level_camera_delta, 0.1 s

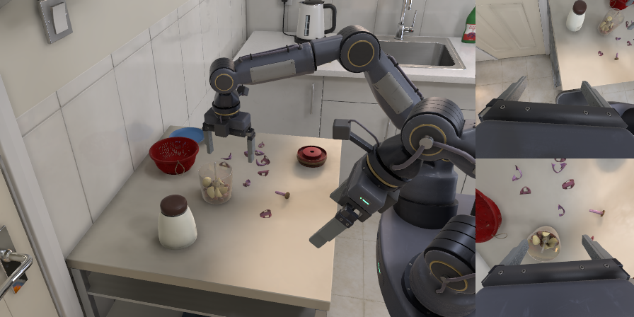R -41 596 979, 2 100 6, 91 0 -41, 110. L 134 460 547, -49 84 24, 43 0 90, 110. Base. Camera 1610, -2 53 85, 100 3 0

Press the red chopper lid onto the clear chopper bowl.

R544509527506471498500 L500500500500500500500 B500500500
